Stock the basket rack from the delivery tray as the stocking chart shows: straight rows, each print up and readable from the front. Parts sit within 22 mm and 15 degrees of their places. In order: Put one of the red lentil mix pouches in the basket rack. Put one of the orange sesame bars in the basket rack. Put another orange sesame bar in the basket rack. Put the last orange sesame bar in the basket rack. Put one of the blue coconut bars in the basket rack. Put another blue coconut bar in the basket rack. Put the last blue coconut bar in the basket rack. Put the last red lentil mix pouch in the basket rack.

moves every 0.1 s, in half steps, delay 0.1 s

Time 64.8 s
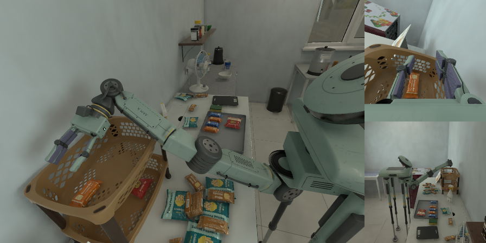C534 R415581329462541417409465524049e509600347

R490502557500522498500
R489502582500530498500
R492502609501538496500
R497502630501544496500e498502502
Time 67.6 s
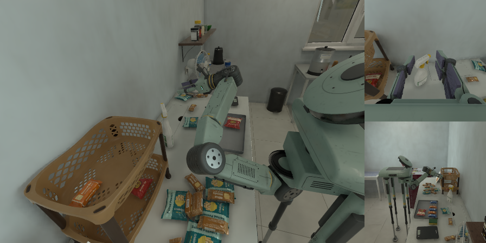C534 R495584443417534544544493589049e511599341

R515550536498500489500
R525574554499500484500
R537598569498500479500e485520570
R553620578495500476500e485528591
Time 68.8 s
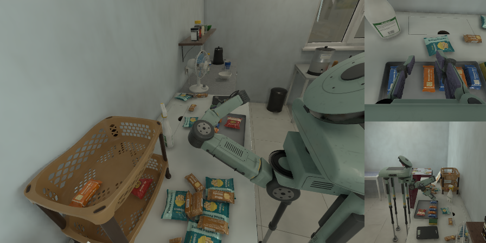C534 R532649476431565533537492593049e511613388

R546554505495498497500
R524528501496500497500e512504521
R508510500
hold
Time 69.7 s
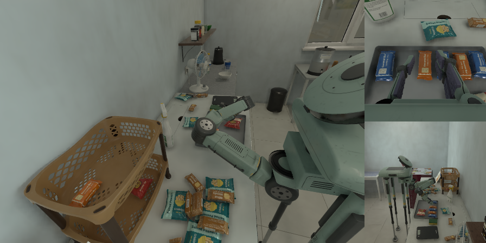C534 R540661477432567530536495593049e515617398

R488556508498502500500
R495548505
R498536502500502500500
R500520500
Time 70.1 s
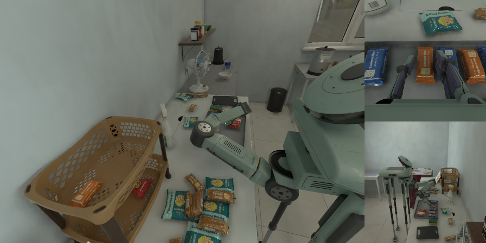C534 R538671479433567531537495593049e513621399

hold
hold
hold
R500500500500500500482
hold
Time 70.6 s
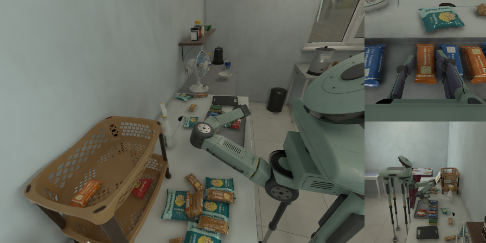C534 R538674479433567531538495592049e513623399

hold
hold
hold
hold
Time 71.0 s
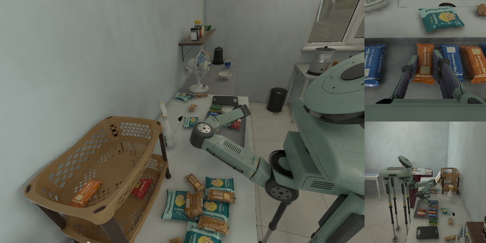C534 R538674479433567531538495592032e513623399

R500490500
R500472500
R500448498
R502428498
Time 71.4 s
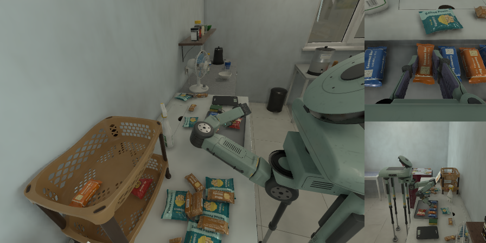C534 R538670479433567531538495592032e513622398

R505422497
R507428497
R505450497
R502476498
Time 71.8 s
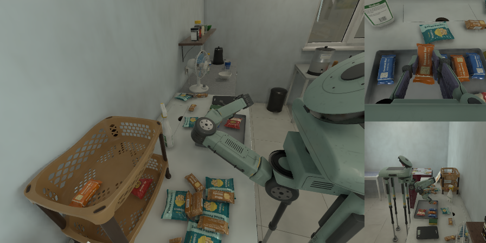C534 R539655478433567531538495592032e515615396

R500494500
hold
hold
hold
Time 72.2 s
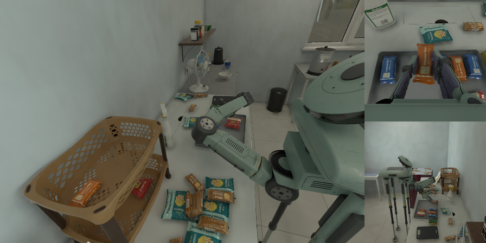C534 R539654478433567531538495592032e515613396

hold
hold
hold
hold
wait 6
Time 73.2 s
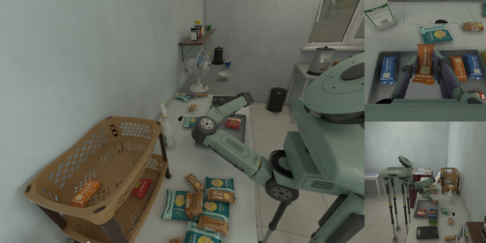C534 R539654478433567531538495592032e515613396

hold
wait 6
R495474493500508500500
R492444488500516500500
R488414479498524500500
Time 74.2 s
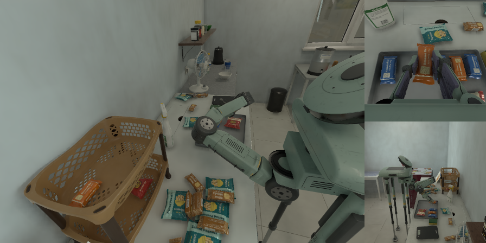C534 R539652478433567532540495592032e515613395

R487402475498530498500
R481396472498536498500
R480396469498538500500e473498425
R480400467498540502500
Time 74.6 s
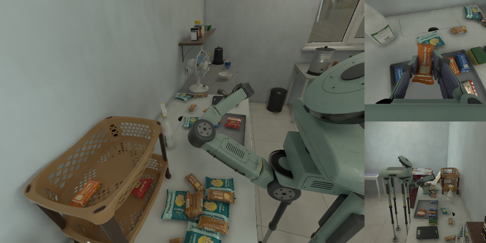C534 R536633473442568545558495582032e510607381

R480406467498540500500
R480414467498538500500
R482420470498538500500
R482424470498540502500
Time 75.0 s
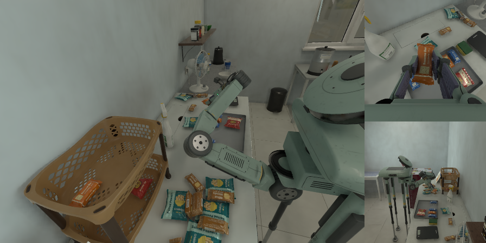C534 R532614466457569558578496562032e506609367

R482428470498540502500e486522477
R482434468498538502500
R482438468496538501500
R480438467496538501500
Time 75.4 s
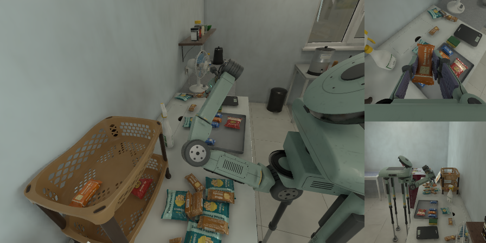C534 R529598459474570567592497538032e503613362

R480438467498540500500
R480444467498540500500
R482446468498540502500
R482450468497538504500e508482493
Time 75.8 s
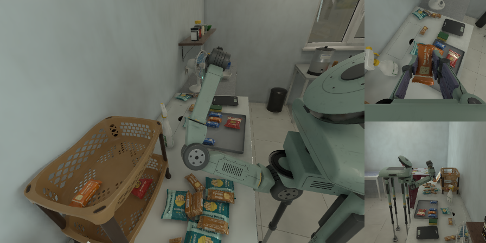C534 R525586452494571570599498510032e503614360

R482450468498538502500e510476490
R483452466498538502500
R485454466500538502500e512474502
R486460470500536502500e515468497
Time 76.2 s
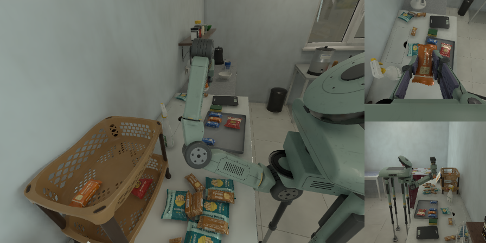C534 R521575445513573568598499483032e505609360

R485466472500530502500e515472499
R491480484500518502500e509484504
R497492495
hold
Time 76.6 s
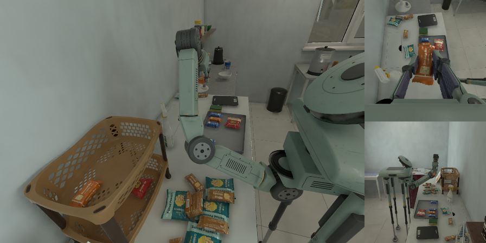C534 R518569440526573563593500462032e507604360

hold
hold
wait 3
B500501500
B500504500
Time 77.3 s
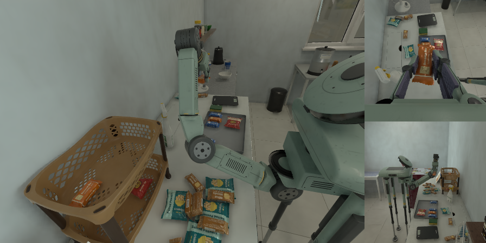C534 R518568440526573563593500462032e507604360

B501509500
B502513500
B502517500
B503520500
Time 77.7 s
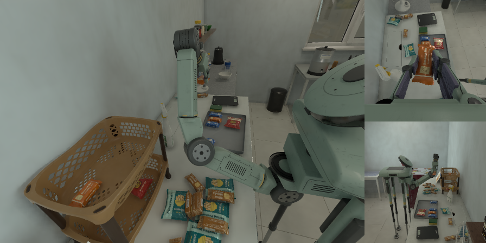C534 R517568436526573563593500462032e506604357

B503524500
B504527500
B504531500
B505534500
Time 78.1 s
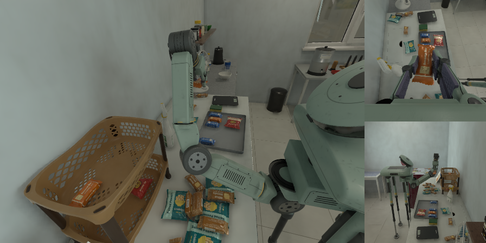C534 R513568427526573563593500462032e503604348

B505537500
B505539500
B505541500
B506542500
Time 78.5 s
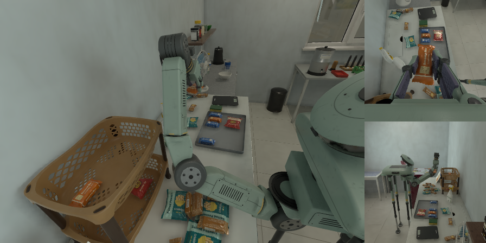C534 R507569412526573563593500462032e497604335

B506544500
B506546500
B506547500
B507547500
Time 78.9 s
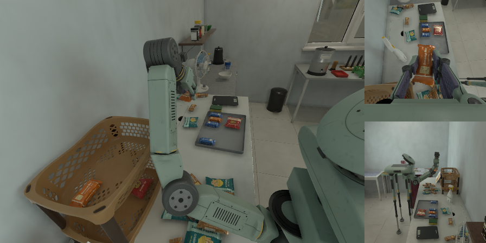C534 R500569395526573563593500462032e490604318

B507547500
B507547500
B506547500
B506545500
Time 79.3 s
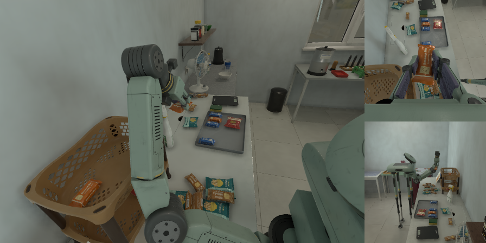C534 R492568377526573563593500462032e482604300

B506544500
B506543500
B506541500
B505539500
